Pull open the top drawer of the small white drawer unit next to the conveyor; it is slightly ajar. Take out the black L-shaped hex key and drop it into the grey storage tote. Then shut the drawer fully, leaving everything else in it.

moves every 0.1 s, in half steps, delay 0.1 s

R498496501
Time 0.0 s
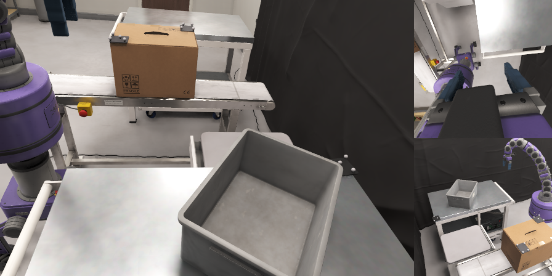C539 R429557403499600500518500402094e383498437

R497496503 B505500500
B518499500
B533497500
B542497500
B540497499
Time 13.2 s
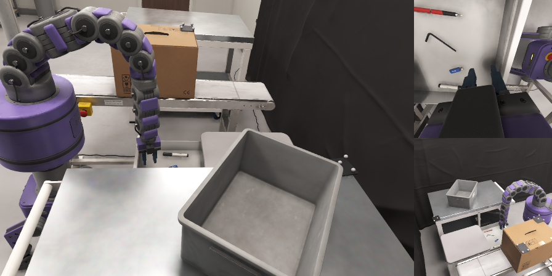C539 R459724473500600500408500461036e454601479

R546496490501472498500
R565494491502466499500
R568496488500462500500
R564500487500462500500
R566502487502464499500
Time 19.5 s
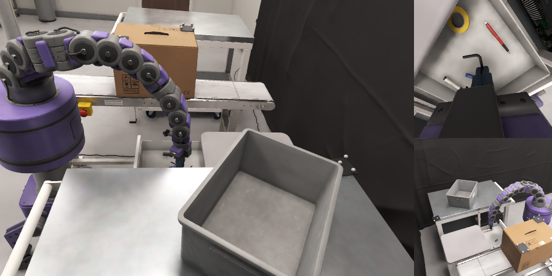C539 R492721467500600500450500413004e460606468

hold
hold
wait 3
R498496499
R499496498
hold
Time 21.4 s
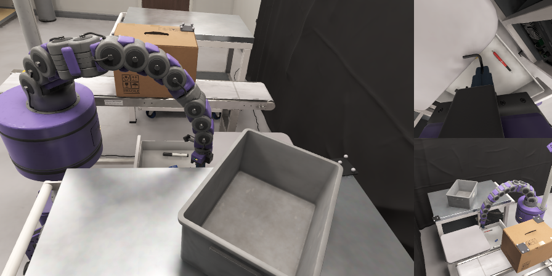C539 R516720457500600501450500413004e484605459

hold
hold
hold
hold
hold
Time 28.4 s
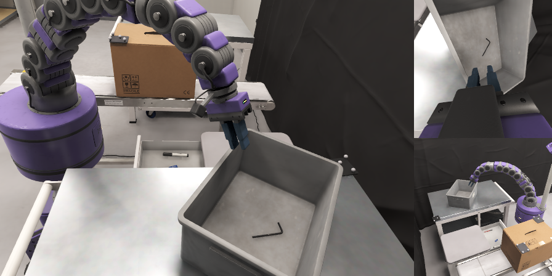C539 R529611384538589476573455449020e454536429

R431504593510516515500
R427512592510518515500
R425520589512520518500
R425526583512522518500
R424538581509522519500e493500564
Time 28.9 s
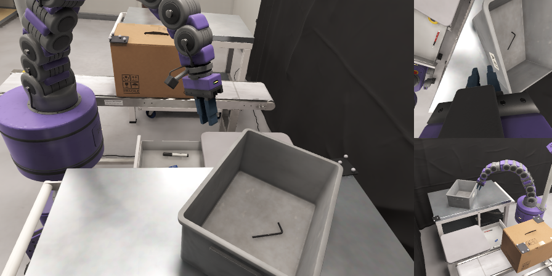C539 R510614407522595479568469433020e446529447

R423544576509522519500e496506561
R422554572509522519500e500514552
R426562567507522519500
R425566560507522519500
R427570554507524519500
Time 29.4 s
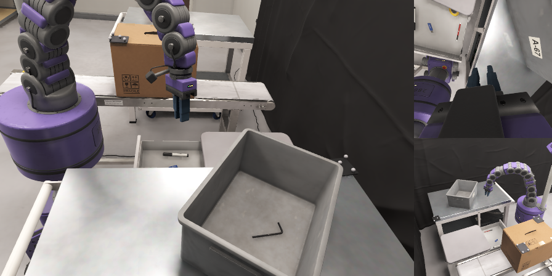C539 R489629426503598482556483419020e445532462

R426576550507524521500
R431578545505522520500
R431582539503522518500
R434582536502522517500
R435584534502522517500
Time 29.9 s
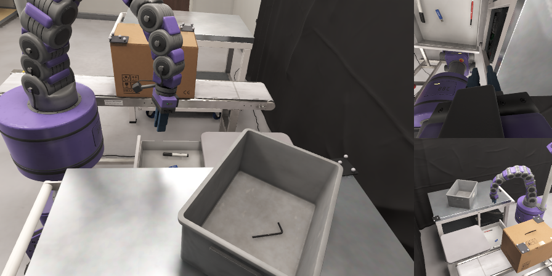C539 R471651438484598487539495408020e451544468

R435586532502520517500
R438584530502518515500
R436584530500518515500
R436584530498518514500e534576513
R440584531499516512500e534580512
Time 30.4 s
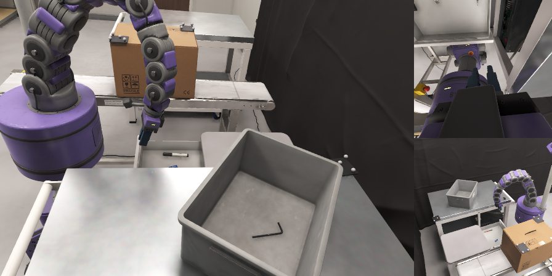C539 R453675446467594492522499402020e460563471

R435586532501514513500e532580505
R438584528500510508500
R440584529498508506500
R442584530499504502500
R444586528
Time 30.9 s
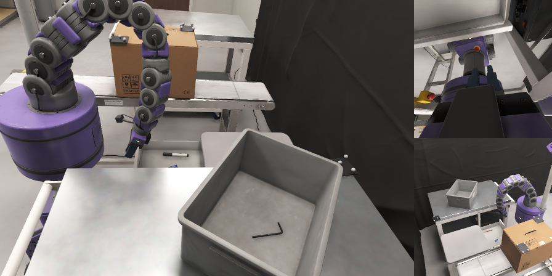C539 R436700455457590495512499401020e468587472

R450592523
R462594518
R476598512
R491596504
R501582502501502498500
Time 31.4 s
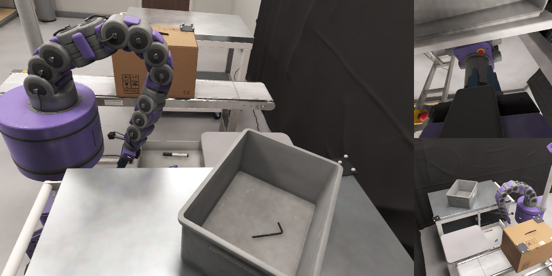C539 R426727460457590495512500401020e473617469

R516562500
R527540501
R538520504
R542506505
R546500507
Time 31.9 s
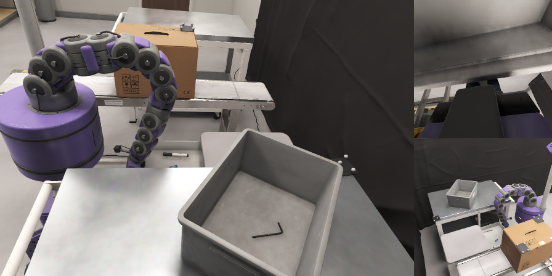C539 R432740461457590495511500401021e475625471

R558500508502500494500
R570500509503500488500
R583502508504500478500
R591502509504500470500
R583500508502500469500
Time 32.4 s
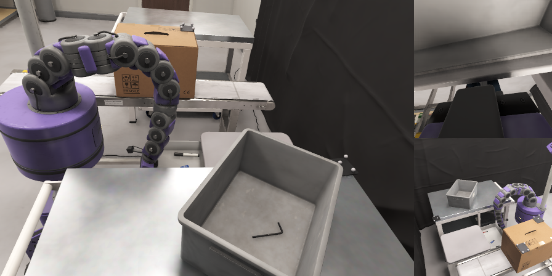C539 R451741463469595497511500401020e478621471

R566498508501500473500
R554496507503498476500
R551496504503498476500
R549498503503500476500
R551498504503500476500
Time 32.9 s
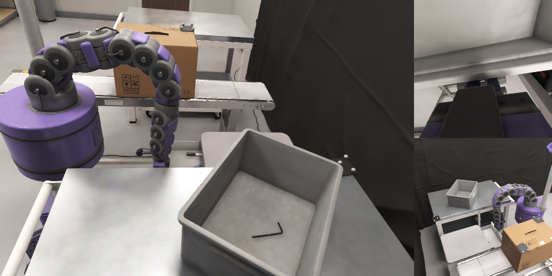C539 R468741465493600499512500401021e479618463

R559496504501500473500
R571496507503500468500
R585496509504500462500e479514471
R589496510504500462500e480516484
R590494511506500464500
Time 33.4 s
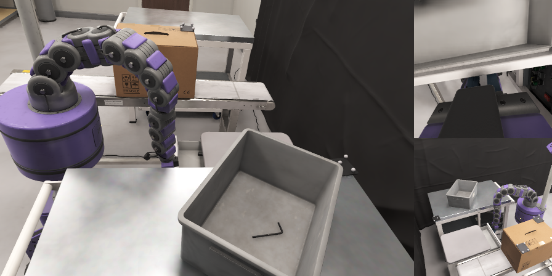C539 R488742467522597502511500401021e474621456

R591492509503500468500
R585494509502500478500
R570496509501500490500
R554496507
R540496507
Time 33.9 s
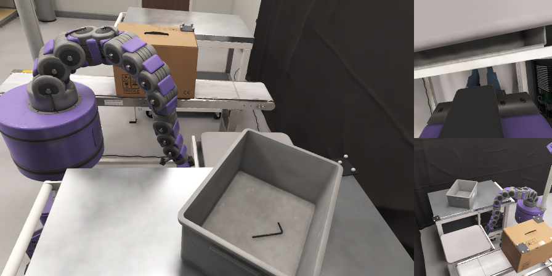C539 R510741469541591505511500401021e476624462

R526496505
R512496503
hold
R498496501501500498500
hold
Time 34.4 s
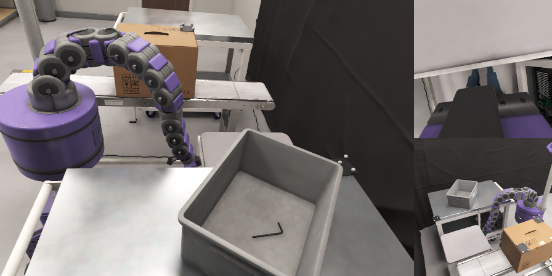C539 R515741470541591504511500401020e478625464

R500496500
R506498500
R510498501
R512496501
R510496501
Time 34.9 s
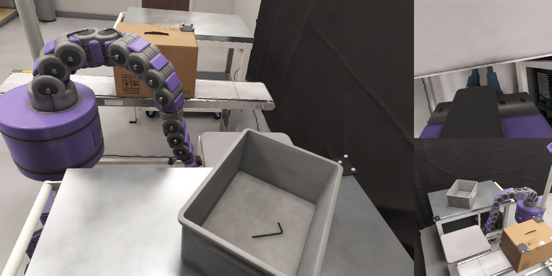C539 R517741470542591505511500401020e479625465

R508498500
R512498501
R500498500
hold
hold
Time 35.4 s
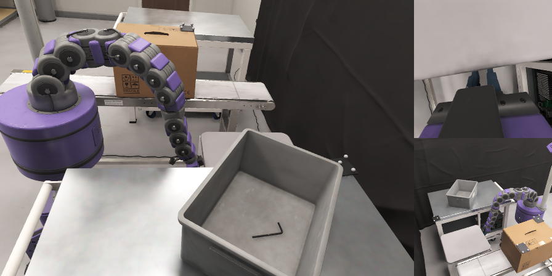C539 R517741471541591505511500401020e479625465

hold
hold
hold
R481492495500500500540
R458486493500500500540
R438474493501500498540
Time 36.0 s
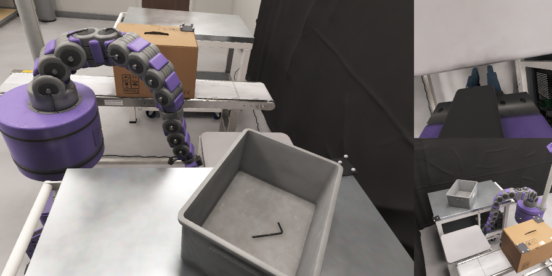C539 R513740470541591504511500401030e476623462

R427462492501500498540e456472434
R425446494502498501540
R432432491501498502540
R442428492501500502537
R455430492500500500500
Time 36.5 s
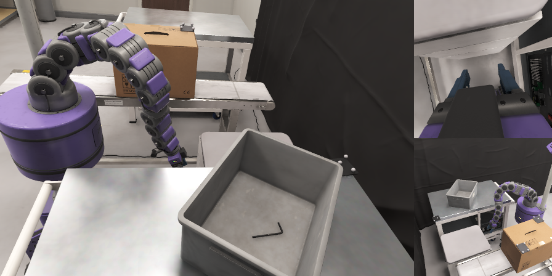C539 R495725468542591504511500401075e467611445

R464446494
R478462496
R488482499
hold
R498498499
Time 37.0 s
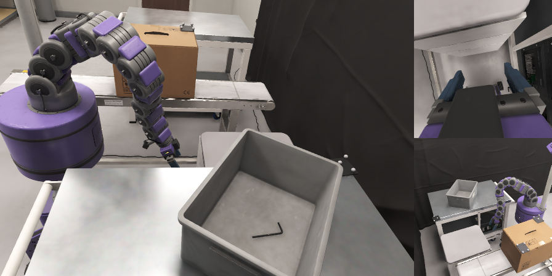C539 R490716467542591505511500401094e464603442

hold
hold
hold
hold
hold
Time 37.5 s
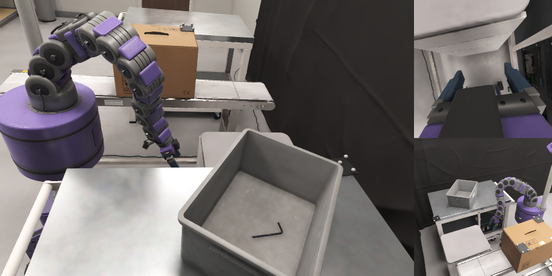C539 R490716467542591505511500401094e464603442

hold
hold
hold
hold
hold
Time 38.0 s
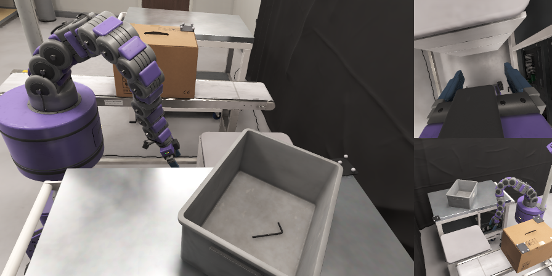C539 R490716467542591505511500401094e464603442

done
